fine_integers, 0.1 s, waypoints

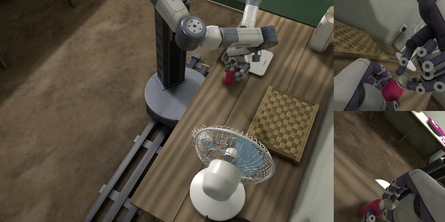R 407 44 118, 0 0 -100, -72 -70 0, 14, tips 13 31 124, 24 59 125, 5 61 125, -10 41 57, -21 40 52. L 405 50 68, 23 -95 -22, -97 -21 -9, 31, tips 16 -25 124, 22 -71 125, 5 -71 125, -12 -69 121, -27 -67 110. Base. Camera 1139 -620 1199, -50 23 -84, 43 90 0
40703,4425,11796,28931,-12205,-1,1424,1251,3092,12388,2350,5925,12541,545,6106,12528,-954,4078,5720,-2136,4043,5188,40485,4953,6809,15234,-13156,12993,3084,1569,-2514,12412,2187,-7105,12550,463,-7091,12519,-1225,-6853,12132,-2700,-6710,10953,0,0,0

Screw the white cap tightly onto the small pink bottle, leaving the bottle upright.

40610,4421,11893,27581,-14991,5,0,1948,5937,11286,2077,4464,11984,531,4619,11812,-1009,4135,5663,-2134,4135,5096,40470,4998,6560,15286,-13146,12937,1591,1503,-5278,11462,2083,-5302,12048,432,-6233,12243,-1248,-6441,12052,-2706,-6691,10951,33,5,5
